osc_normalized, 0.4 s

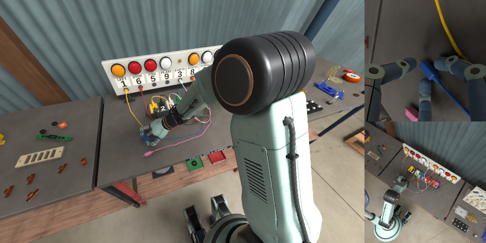R 455 245 22, 23 71 -67, -21 -64 -74, 29, tips 0 -22 147, 20 11 146, -20 11 146. Base. Head -18 50. Camera 54 186 567, 61 -20 -76, -31 -95 0

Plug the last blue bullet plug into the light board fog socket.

[0.000, 0.000, -0.030, 0.000, 0.000, 0.000, 1.00, 0.000, 0.086, -0.030, -0.094, -0.052, -0.044, 0.095, -0.054, -0.043, 0.000, 0.000, 0.000, 0.000, 0.000]
